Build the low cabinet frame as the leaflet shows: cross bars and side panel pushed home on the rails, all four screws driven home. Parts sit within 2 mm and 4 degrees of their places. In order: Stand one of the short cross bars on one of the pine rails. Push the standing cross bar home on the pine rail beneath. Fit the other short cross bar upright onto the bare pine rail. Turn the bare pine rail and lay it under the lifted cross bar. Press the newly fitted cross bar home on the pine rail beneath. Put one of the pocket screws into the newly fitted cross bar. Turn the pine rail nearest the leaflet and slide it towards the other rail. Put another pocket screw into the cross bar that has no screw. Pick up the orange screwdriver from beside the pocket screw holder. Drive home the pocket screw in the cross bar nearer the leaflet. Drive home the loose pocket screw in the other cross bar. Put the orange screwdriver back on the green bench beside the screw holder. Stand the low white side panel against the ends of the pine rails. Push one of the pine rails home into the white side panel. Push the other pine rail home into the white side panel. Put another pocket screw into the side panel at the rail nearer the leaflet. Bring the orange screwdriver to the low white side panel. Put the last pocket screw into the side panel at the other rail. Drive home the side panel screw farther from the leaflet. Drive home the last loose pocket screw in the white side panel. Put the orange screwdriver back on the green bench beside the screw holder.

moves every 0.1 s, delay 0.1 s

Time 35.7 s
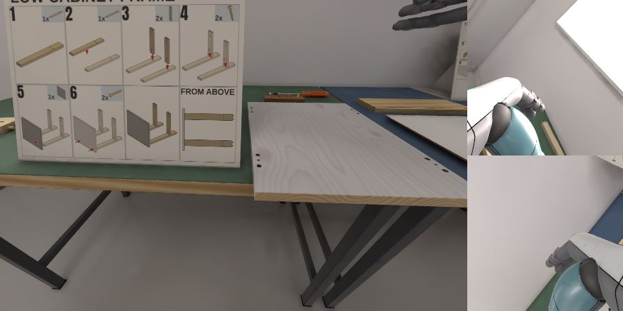C535 R583488353417513554555510583119t521486652i530630654m506630655e650578254 L371465314546523586589488456119t521513652i530370654m506370654e325547214 E502535

hold
R500499500 L500499500
R500497500e504493495 L500497500e500497500
R500493499e507486490 L500493499e500494500
R500488498e508481488 L500489498e500490500
R500485498e507478489 L500485498e500486499
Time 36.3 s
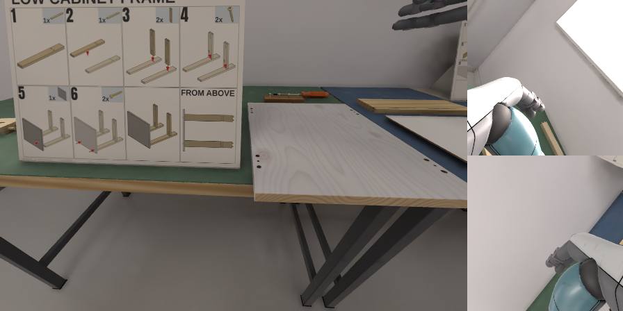C535 R583488353417513554555510583119t521486652i530630654m506630655e651577252 L371465314546523586589488456119t521513652i530370654m506370654e325547214 E502535

R500482500e505475490 L500482499e500482497
R501479500e504472489 L500479500e500478496
R501474499e504469489 L500475499e500475495
R500473498e504467490 L500472498e500472494
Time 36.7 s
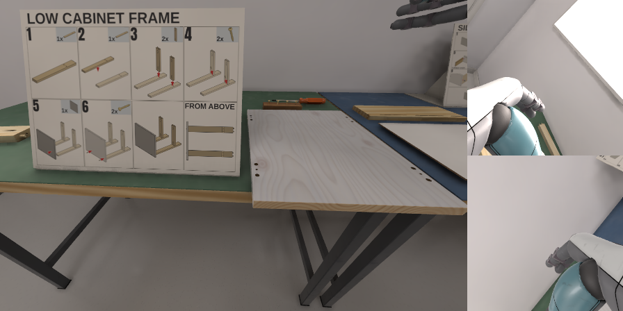C535 R583488355417513554555510583119t521486652i530630654m506630655e653574251 L371465316546523586589488456119t521513652i530370654m506370654e325547216 E502535

R500469499501500500500e503465492 L500470499501500500500e499469494
R500470499e503466493 L500470499e499469494
R500475499e501471494 L500475499e500474495
R500479500e500475493 L500479499e500477495
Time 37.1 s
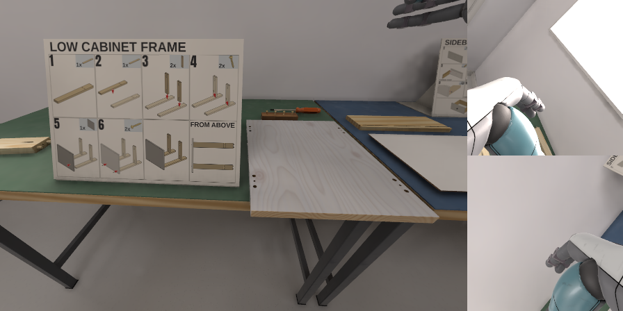C535 R583487358417513554555509583119t521486652i530630654m506630655e655571251 L371464319546522586589488455119t521513652i530370654m506370654e325546217 E502535

R500479500e499475493 L500479500e500477494
R500477500e500473493 L500477500e500475494
R500476499e500473494 L499477500e500474495
R500478500e500474494 L499478500e500476495
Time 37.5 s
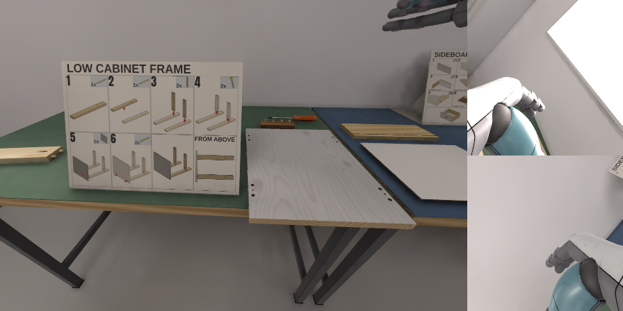C535 R583488361416512554555509583119t521486652i530630654m506630655e655572252 L372466322546522586589488455119t521513652i530370654m506370654e325547219 E502535

R500478500e500474494 L500478500e500475495
R500478500e500475494 L500478500e500475495
R501479500e500475495 L500478500e500476495
R500481500e499478495 L500481500e500479496
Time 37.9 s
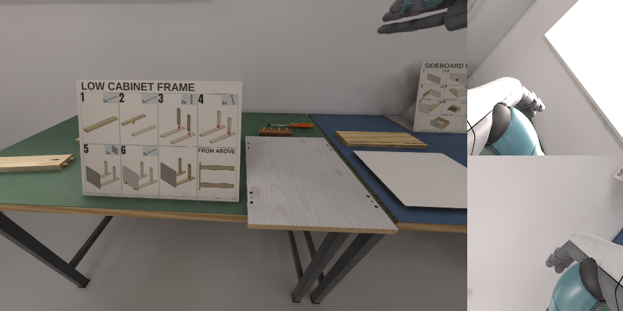C535 R583489365416512554555509583119t521486652i530630654m506630655e655571253 L372467326546522586589488455119t521513652i530370654m506370654e326547220 E502535

R500480501e499476495 L500480500e500477495
R500476500e499474496 L500477500e500474495
R500477500e500474496 L500476500e500474495
R500479500e500476496 L500478500e500476496
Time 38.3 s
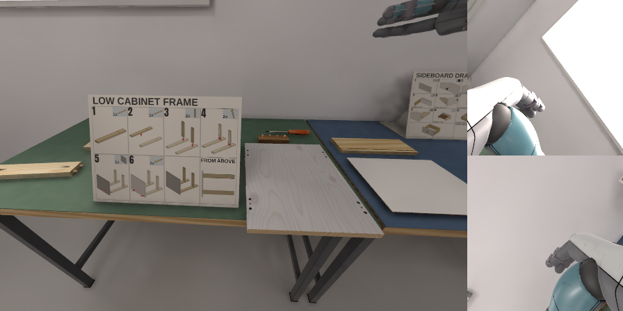C535 R584491368416512554555509583119t521486652i530630654m506630655e655572254 L372469329546522586589488455119t521513652i530370654m506370654e326548221 E502535

R500480501e500477496 L500480501e500477496
R500479501e499476497 L500479501e500477496
R500477500e499475497 L500477500e500475496
R500476500e500474497 L500476500e500473496
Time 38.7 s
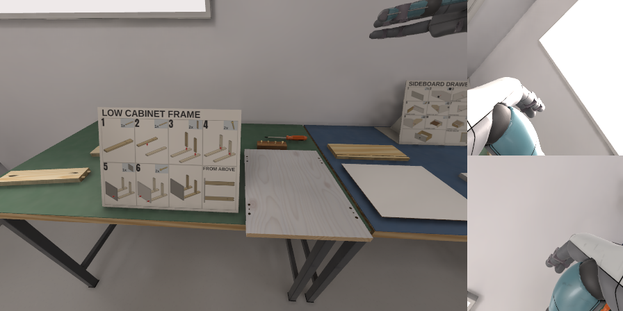C535 R584492371416512554555509583119t521486652i530630654m506630655e655572256 L372470332546522586589488455119t521513652i530370654m506370654e326547222 E502535

R500477500e500475497 L500477500e500475496
R500478500e500475498 L500478500e500475497
R501478501e500477498 L500479500e500476497
R501479501e500478498 L500479500e500477497
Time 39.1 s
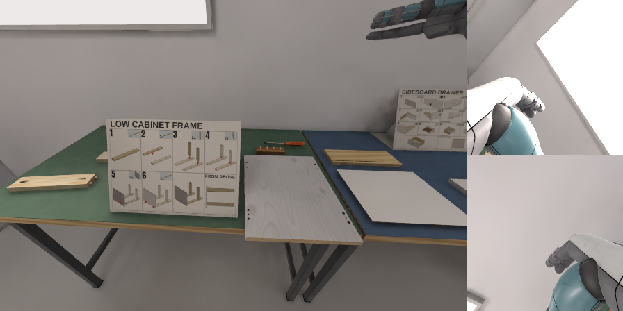C535 R584493374416512554555509583119t521486652i530630654m506630655e654571257 L372470335546522586589488455119t521513652i530370654m506370654e326547223 E502535

R500479500e499478498 L500478500e500476498
R499478500e500476498 L500478500e500476498
R500478500e500476498 L500477500e500475497
R500478500e500476498 L500478500e500476497
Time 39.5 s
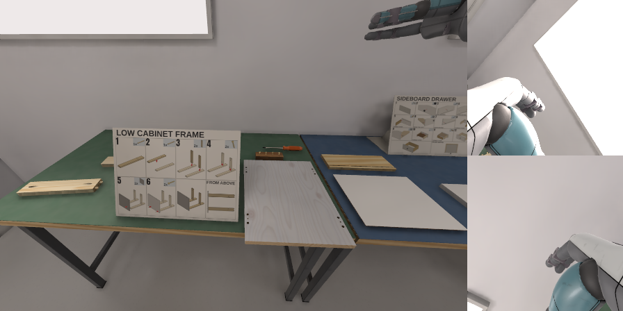C535 R584493376416512554555509583119t521486652i530630654m506630655e654571259 L372470337546522586589488455119t521513652i530370654m506370654e326546224 E502535

R500477500e500476498 L500477500e500475497
R500476500e500475499 L500477500e500475497
R500478500e500477498 L500479500e500476497
R500479500e500477498 L500479500e500476497
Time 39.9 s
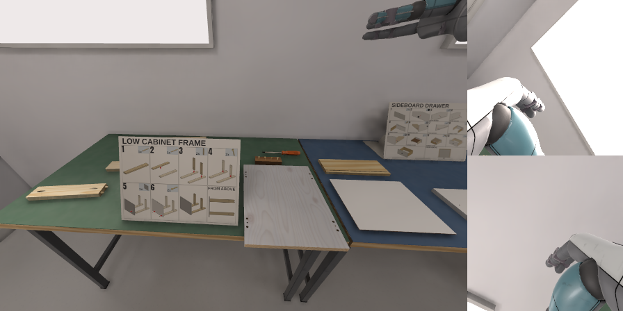C535 R584493378416512554555509583119t521486652i530630654m506630655e655570260 L372470339546522586589488455119t521513652i530370654m506370654e326545225 E502535

R500479500e500477497 L500479500e500477498
R501478500e500475497 L500477500e500475497
R501477500e500475496 L500477500e500475497
R500480500e500475495 L499479500e500477497
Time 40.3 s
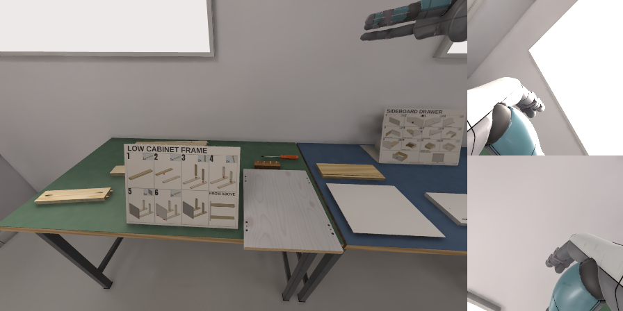C535 R584493380417512554555509583119t521486652i530630654m506630655e655570262 L372471342546522586589488455119t521513652i530370654m506370654e326545226 E502535

R499483500e501476493 L499484501e500482499
R500488501e501480493 L500488501e500485499
R500492501e501486495 L500491501499500500500e500488499
R501496501499500500500e500491497 L500495501e500492500
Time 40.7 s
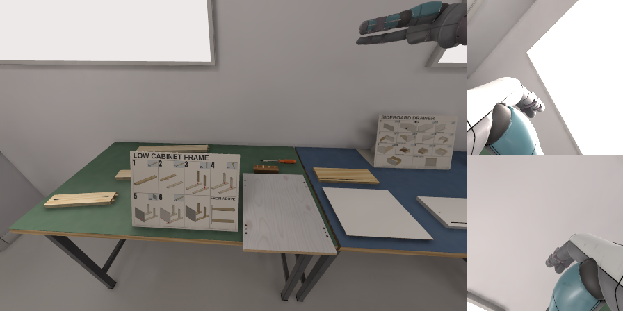C535 R584496384416512554555509583119t521486652i530630654m506630655e655571262 L372474345546522586589488455119t521513652i530370654m506370654e326547229 E502535

R501499501e500495499 L500498501e500496500
Le500499500
hold
hold
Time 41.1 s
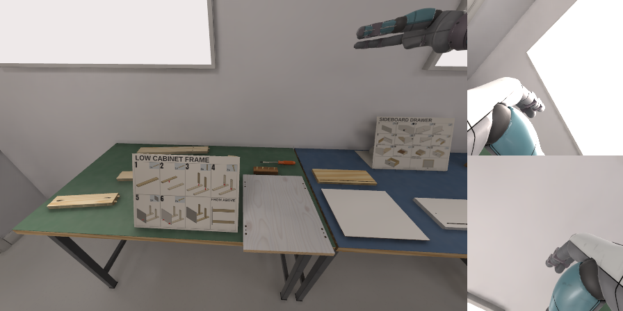C535 R584498385416513553555510583119t521486652i530630654m506630655e655571262 L372476347546523586589488456119t521513652i530370654m506370654e326548230 E502535

hold
R500499500
R500496499 L500496499
R500489498e501489498 L500490498e500492500
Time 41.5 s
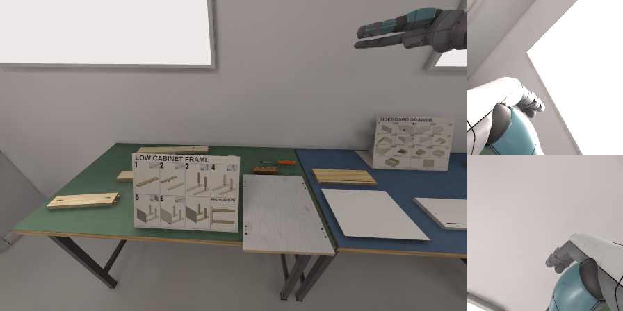C535 R584498385416513553555510583119t521486652i530630654m506630655e655571262 L372475346546523586589488456119t521513652i530370654m506370654e326548230 E502535

R500478497501500500500e502477495 L500480496501500500500e500484499
R500468496e501469494 L500470494e500475496
R500465496501500500500e499467496 L500467495501500500500e500466492
R499467496e498468495 L500468496e499466490
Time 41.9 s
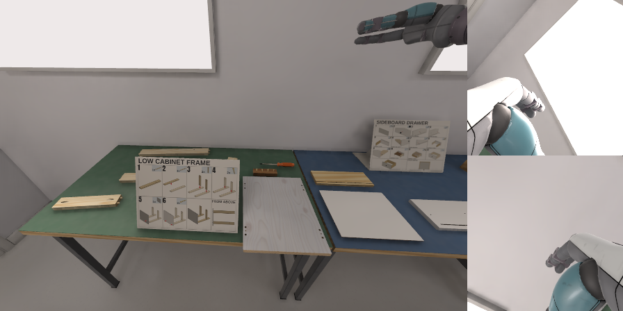C535 R584495387416512554555509583119t521486652i530630654m506630655e656571264 L373473348546522586589488455119t521513652i530370654m506370654e326549232 E502535

R500472498e498469493 L500473498e500469490
R500475499500501500500e498470492 L500475499e500469489
R500476500e498471492 L500476500e499466485
R500481501e497474492 L500479501e499465481
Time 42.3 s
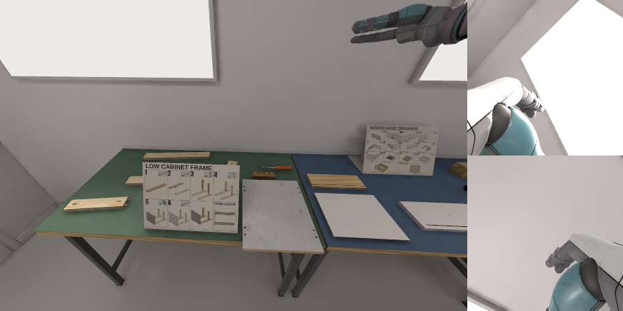C535 R585495393417512554555508583119t521486652i530630654m506630655e655570270 L373474354546521586589489455119t521513652i530370654m506370654e326547235 E502535

R501486502e496476491 L500484502e499461475
R500495505499500500500e495480489 L500492505499499500500e498457469
R500505506498500500500e496489493 L500503508498499500500e499465474
R500509505 L500506506e501483488
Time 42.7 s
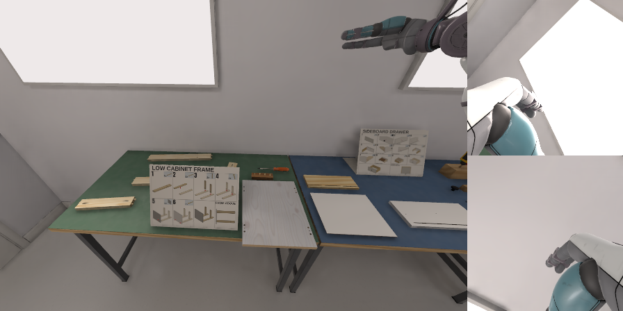C535 R585501405416512554555509583119t521486652i530630654m506630655e654571276 L373479366546522586589488456119t521514652i530370654m506370654e326542235 E502535

R500508504 Le501496499
hold
hold
hold
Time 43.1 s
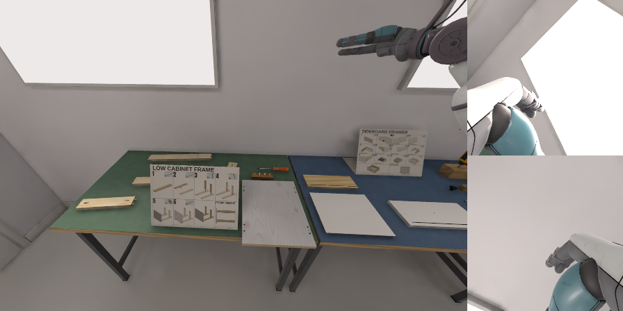C535 R585504406417513554555510583119t521486652i530630654m506630655e653571275 L373481367546523586589488456119t521514652i530370654m506370654e326538232 E502535

E508501
E531505
R500499500 E565510
E600515
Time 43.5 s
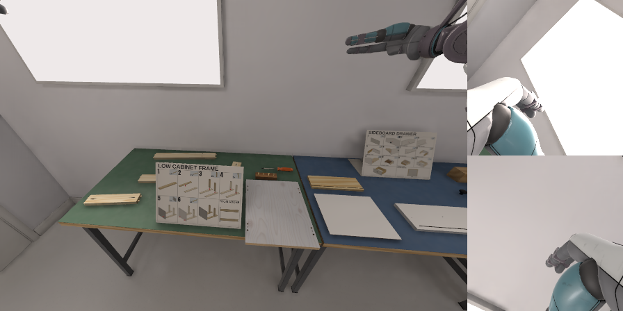C536 R595503401420513558559510580119t521486652i530630654m506630655e656570267 L381480374550523583586488451119t521514652i530370654m506370654e326538242 E505536

E625518
E633519
E622518
E594514
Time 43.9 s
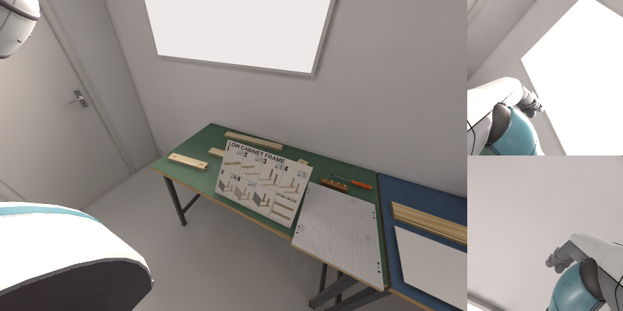C540 R664502337456513589590510543119t521486652i530630654m506630655e656569190 L463479412583523550554488417119t521514652i530370654m506370654e353536321 E533540

hold
hold
hold
hold
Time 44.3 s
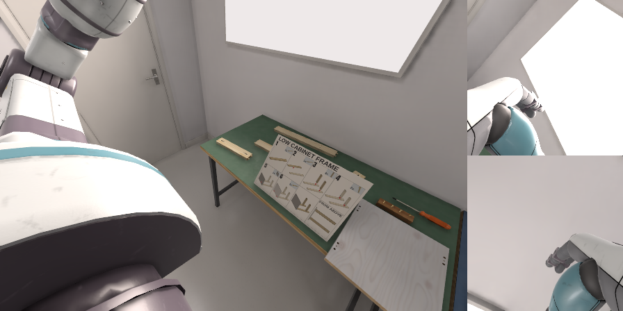C542 R686501292480513597598510519119t521486652i530630654m506630655e641568152 L510478416593523528531488406119t521514652i530370654m506370654e381535355 E548542

hold
hold
hold
E497500
E478502
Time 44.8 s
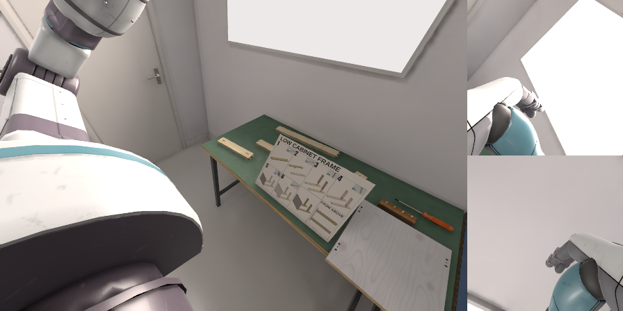C542 R686501291480513597598510519119t521486652i530630654m506630655e641568151 L511478416593523527531488406119t521514652i530370654m506370654e381535356 E548542

E447504
E412508
E383510
E370511
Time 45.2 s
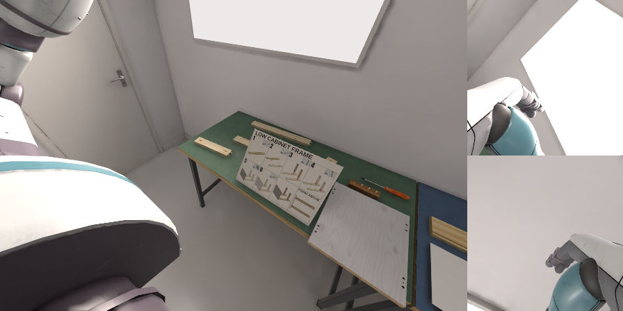C543 R669500330460513591592510539119t521486652i530630654m506630655e654568184 L471478414585523547550488414119t521514652i530370654m506370654e357535328 E536543

E373511
E395509
E430506
hold
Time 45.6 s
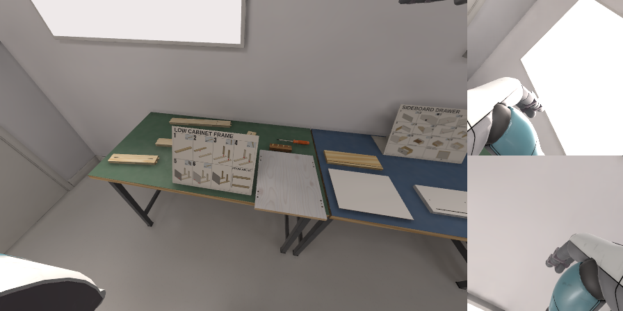C545 R600499400422513561562510578119t521486652i530630654m506630655e657567264 L386477379553523582585488449119t521514652i530370654m506370654e327534249 E507546

hold
hold
hold
hold
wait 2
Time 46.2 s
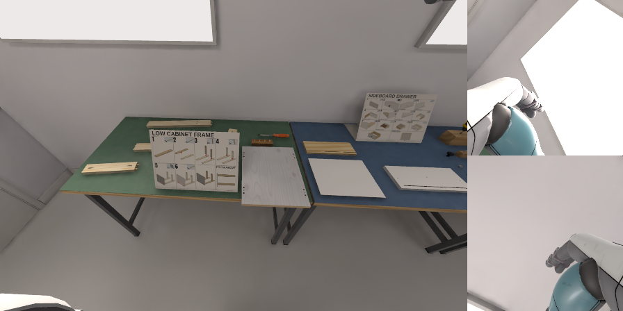C546 R585499408417513554555510583119t521486652i530630654m506630655e653567277 L373477369546523586589488456119t521514652i530370654m506370654e326534235 E502546

B501502499
B503505498
B506510497
B508515496
B511521494
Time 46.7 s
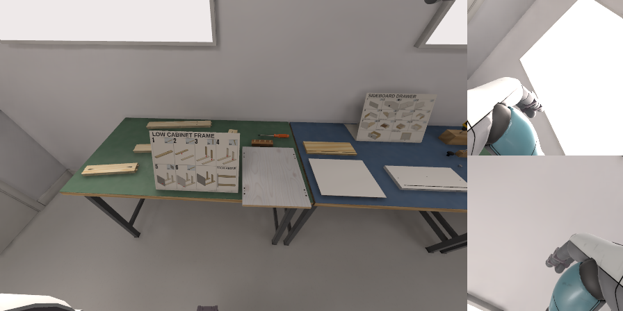C546 R585499408417512554555510583119t521486652i530630654m506630655e653567278 L373476369545523586589488456119t521514652i530370654m506370654e326534234 E502546

B514525492
B516528491
B518531490
B519534489
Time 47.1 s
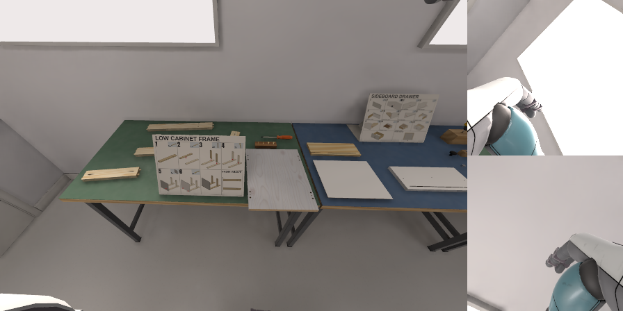C546 R585499408417513554555510583119t521486652i530630654m506630655e655567277 L373477369545523586589488456119t521514652i530370654m506370654e327534233 E502546

B520537488
B521539488
B522540487
B523540487
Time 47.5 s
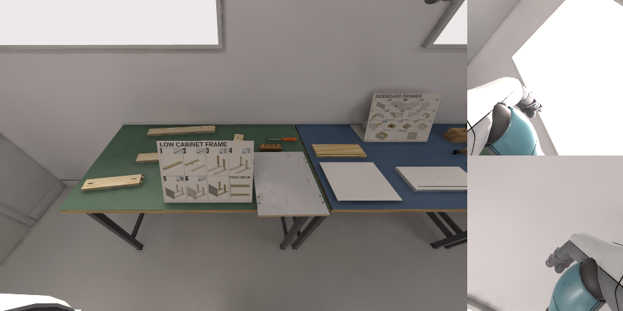C546 R585499408417512554555510583119t521486652i530630654m506630655e655567277 L373476369545523586589488456119t521514652i530370654m506370654e328534233 E502546

B523540487
B523540487
B522538488
B521536488
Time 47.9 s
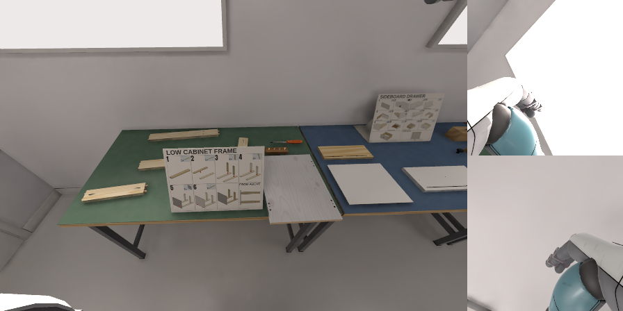C546 R585499408417513554555510583119t521486652i530630654m506630655e655567277 L373477369546523586589488456119t521514652i530370654m506370654e328534232 E502546

B519534489
B517532490
B515528491
B513524492
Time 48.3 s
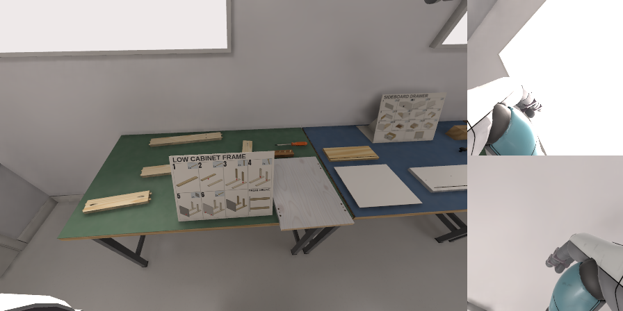C546 R585499408417513554555510583119t521486652i530630654m506630655e655567277 L373477369546523586589488456119t521514652i530370654m506370654e328534233 E502546

B511520494
B509515496
B506510497
B503505498
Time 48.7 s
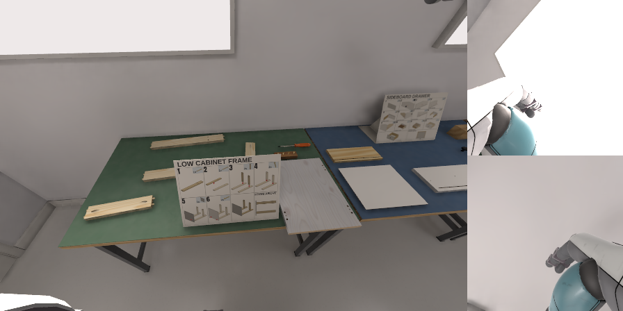C546 R585499408417513554555510583119t521486652i530630654m506630655e654567277 L373477369546523586589488456119t521514652i530370654m506370654e327534234 E502546

hold
hold
hold
hold
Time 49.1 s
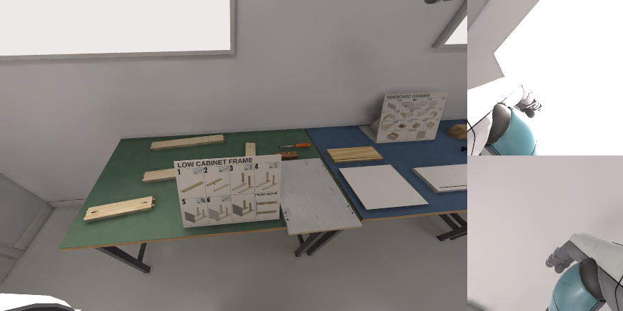C546 R585499408417512554555510583119t521486652i530630654m506630655e653567278 L373476369546523586589488456119t521514652i530370654m506370654e326534235 E502546

hold
hold
hold
hold
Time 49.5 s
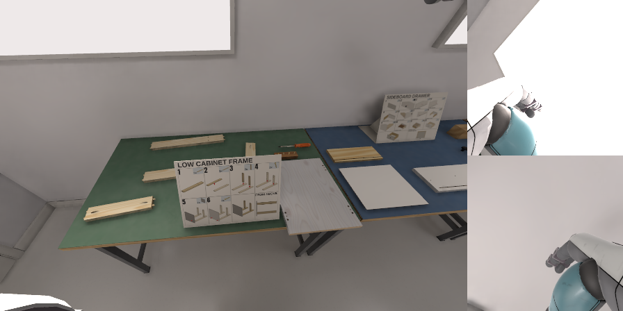C546 R585499408417513554555510583119t521486652i530630654m506630655e654567277 L373477369546523586589488456119t521514652i530370654m506370654e326534234 E502546

hold
hold
Li501500500m501500500
Li503500500m502500500
Lm503500500
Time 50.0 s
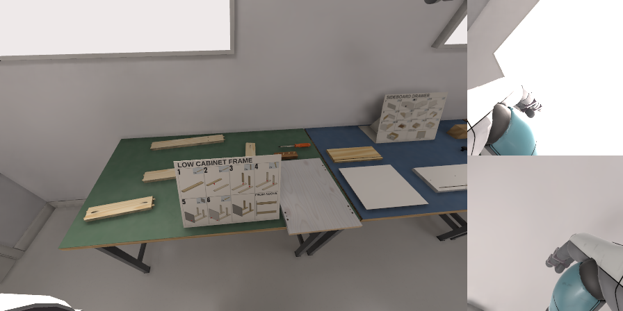C546 R585499408417513554555510583119t521486652i530630654m506630655e653567278 L373477369546523586589488456119t521514652i530370654m506370654e326534235 E502546

Li503499500
hold
hold
hold
L501501501i500503501
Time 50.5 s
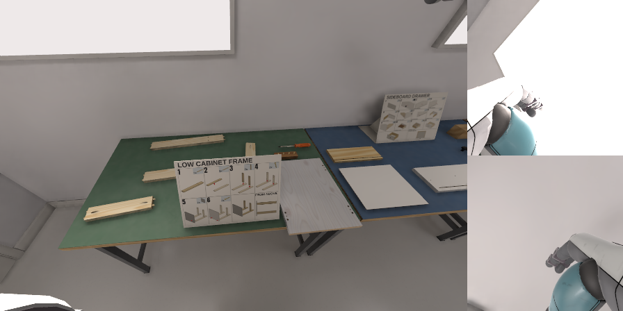C546 R585499408417513554555510583119t521486652i530630654m506630655e653567278 L373477369546523586589488456119t521514652i534370653m509370654e326534235 E502546

L508507506503501502500t500497501i500506501m500504500
L518513513507503504500t500493501i500509501m500507500
L529523521510504507500t500490501i500510500m500510500
L535528526512505509500t500489501i500510500m500511500e503536524
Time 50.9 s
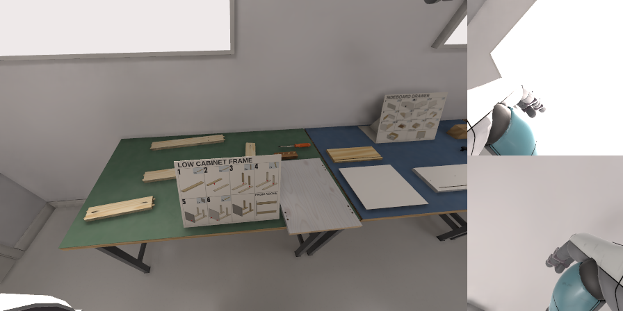C546 R585499408417513554555510583119t521486652i530630654m506630655e653567278 L377479371546520586589492454116t522511653i534376655m509373654e326538237 E502546

L539532527513507510500t500490500i500511500m500511500e506547531
L540533526513509510500t500489500i500510500m500511500e509550532
L539534525511509511500t500491500i500504500m500505500e510544527
L539534523511509511500t500496500i500503500m500505500e511543524
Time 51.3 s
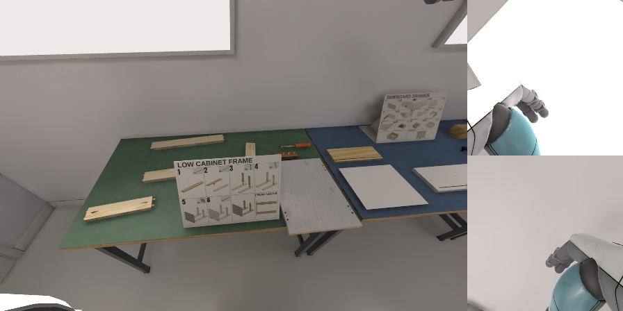C546 R585499408417513554555510583119t521486652i530630654m506630655e653567277 L391490381552513585584512447089t522497653i534390655m509387654e328552246 E502546

L539535522510510512500i500501500m500501500
L539537521509510512500t500494500i500505500m500504500
L539537520508511512500t500498500i500501500m500502500
L538538519508512512500t500495500i500502500m500503500e512530514
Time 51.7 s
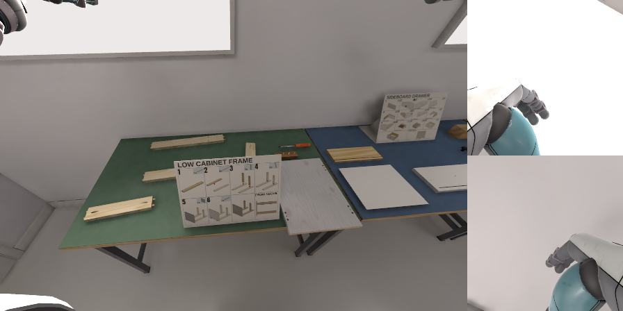C546 R585499408417513554555510583119t521486652i530630654m506630655e653566278 L408504390560512579573533440080t522492653i534393655m509391654e332568256 E502546

L537537518508512513500t500502500i500498500m500501500e511523512
L536539518508512514500i500499500e510519512
L537538516507513514500m500499500
L536540516506513514500
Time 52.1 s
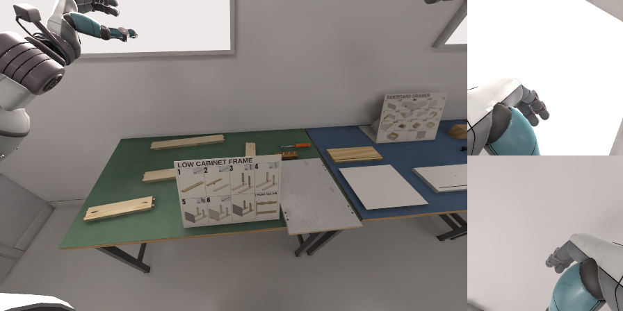C546 R585499408417513554555510583119t521486652i530630654m506630655e653566278 L424519397570516570554552434077t522491653i534393655m509393654e337578261 E502546

L536539515506513514500
L535540515507513514500
L535540515506514514500
L535540514506514515500
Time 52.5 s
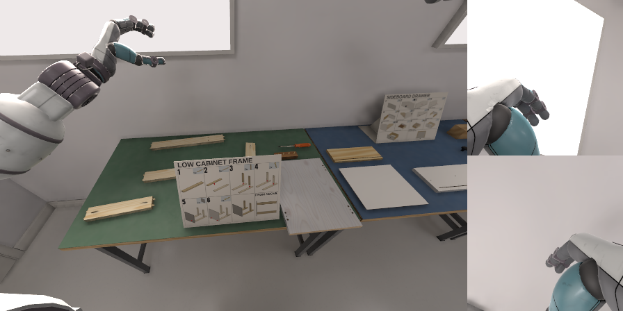C546 R585499408417513554555510583119t521486652i530630654m506630655e653567278 L439536402577525559530567432078t522491653i534393655m509392654e340581267 E502546

L534539513506513515500
L534541513506513516500
L535541513506513516500
L534540512507513517500
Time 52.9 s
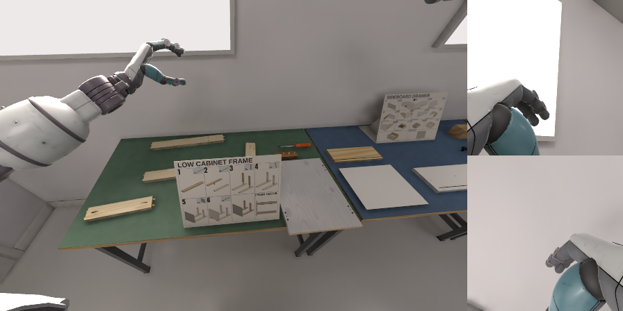C546 R585499408417513554555510583119t521486652i530630654m506630655e653567278 L454553407580537547503576435078t522492653i534393655m509392654e342575277 E502546

L535542511506513517500
L535541511506513517500e516475535
L535541511506513518500e519477536
L535541511506512519500e522478537
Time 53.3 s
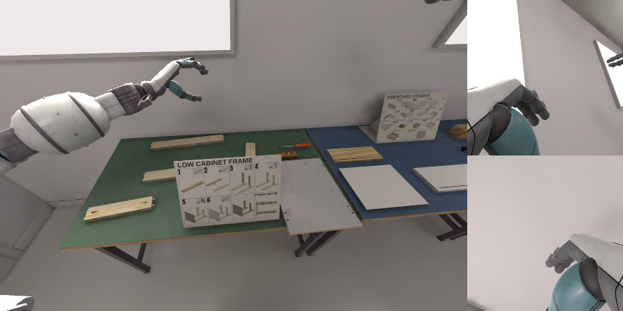C546 R585499408417513554555510583119t521486652i530630654m506630655e653567278 L468570411578551537474580445079t522492653i534393655m509392654e348566290 E502546

L536541510505512519500
L537541509505512519500
L537541509505512520500
L537541509505511520500
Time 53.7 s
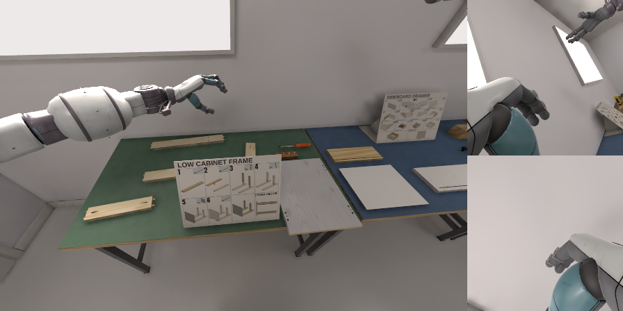C546 R585499408417513554555510583119t521486652i530630654m506630655e653566277 L483587414569567529446574459079t522492653i534393655m509392654e358558305 E502546

L537540508505511521500
L538541507504511521500
L539541507503511522500
L540542507503510523500
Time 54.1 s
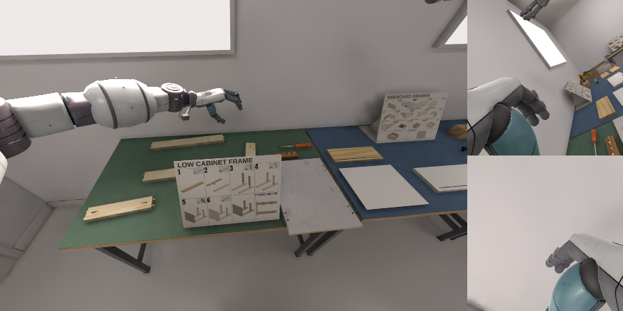C546 R585499408417513554555510583119t521486652i530630654m506630655e653567277 L497605417552582525422558475079t522492653i534393655m509392654e373549320 E502546

L540542507502510523500
L540542507501510524500
L540542506499510524500
L539539506499510524500
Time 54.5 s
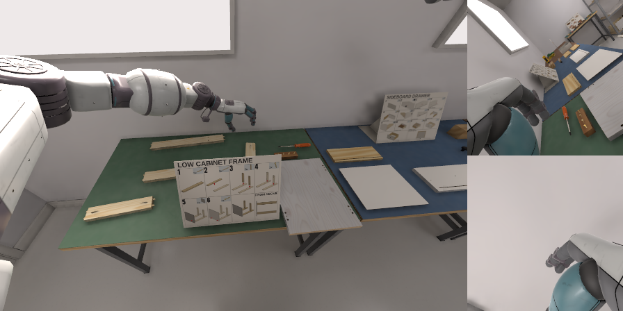C546 R585499408417513554555510583119t521486652i530630654m506630655e653567277 L511623420528593521406531489079t522492653i534393655m509392654e398538334 E502546

L533534504498508521500
L525525503498506516500
L514513501499503509500
hold
